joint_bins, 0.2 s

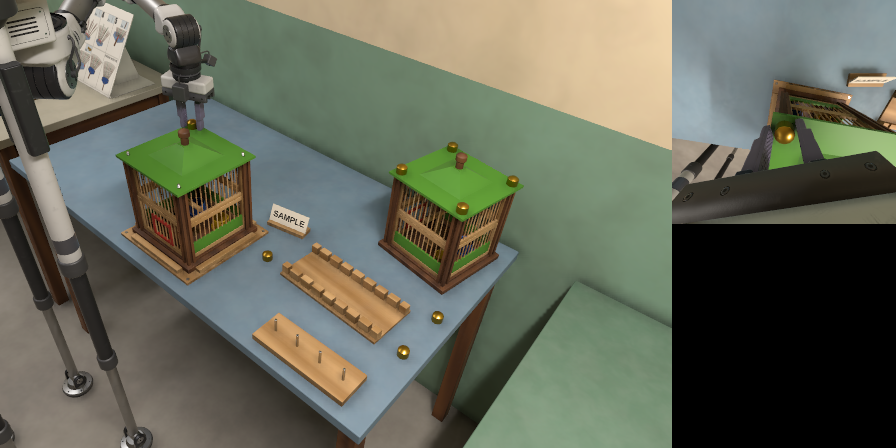R joints -42 108 80 142 71 81 -124, 484 -154 247, 0 0 -100, 40 -92 0, 33. Torso joints 676. Base. Camera -223 -1129 889, 63 46 -63, 63 -77 7

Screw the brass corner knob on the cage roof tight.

128 125 127 128 129 130 54 34 128 128 128 128
